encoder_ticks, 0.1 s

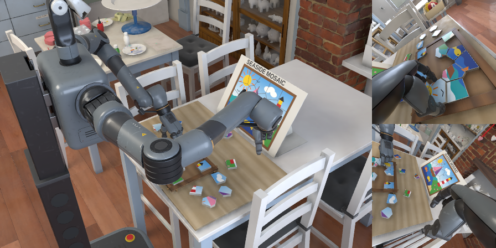R joints 14 92 -14 109 113 -57 -35, 522 -364 1015, 0 0 -100, 62 78 0, 27, tips 17 16 123, 26 76 125, 6 43 75, -13 40 67. L joints 47 63 -91 121 46 -30 10, 395 78 769, -4 7 -100, -29 95 7, 34, tips 17 -12 124, 27 -80 125, 6 -45 66, -13 -42 59. Torso joints 681. Base. Camera -150 -1223 1903, 35 73 -59, 88 -47 -6
2210,3098,1887,3293,3331,1400,1650,27,17,16,123,26,76,125,6,43,75,-13,40,67,2580,2765,1014,3429,2568,1706,2159,34,17,-12,124,27,-80,125,6,-45,66,-13,-42,59,681,0,0,2048

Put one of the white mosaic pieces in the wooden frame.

2210,3099,1887,3293,3331,1401,1650,27,17,16,123,26,76,125,6,44,74,-13,40,66,2577,2763,1014,3426,2564,1707,2160,18,18,-19,124,26,-74,125,6,-45,66,-13,-42,59,681,0,0,2048
